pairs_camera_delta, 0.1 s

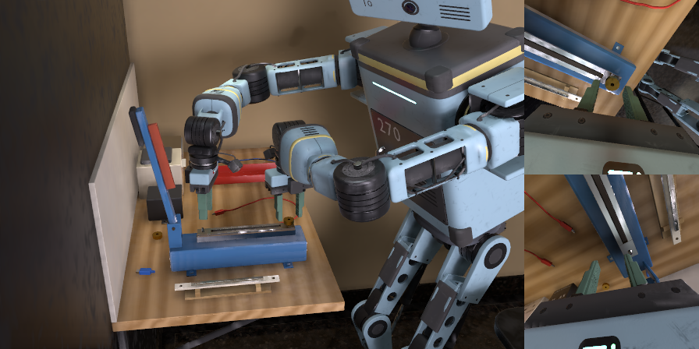R -142 89 1394, 0 92 39, -13 38 -91, 44. L 67 97 1381, 1 90 44, 94 -16 31, 42. Base. Camera 811, -1 -90 -44

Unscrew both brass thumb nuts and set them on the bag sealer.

R: position x=-3 y=-8 z=+15 rotation rx=-2.0 ry=+16.3 rz=+7.7 | L: position x=+1 y=+0 z=+1 rotation rx=+0.2 ry=+17.1 rz=+8.3 | base forward=+0 left=+0 turn_left=+0.0
